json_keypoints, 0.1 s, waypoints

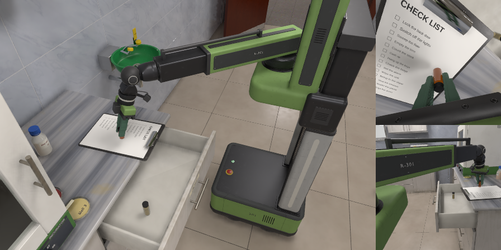R 598 542 237, 21 26 -94, -77 64 1, 21. Camera 25 1224 1032, 27 -69 -67, -93 -36 -2
{"arm": {"points": [573.3, 511.3, 350.5, 613.7, 528.9, 237.1, 582.7, 555.0, 237.3]}}

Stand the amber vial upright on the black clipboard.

{"arm": {"points": [574.3, 511.6, 350.5, 612.5, 531.1, 237.2, 586.8, 553.0, 237.3]}}
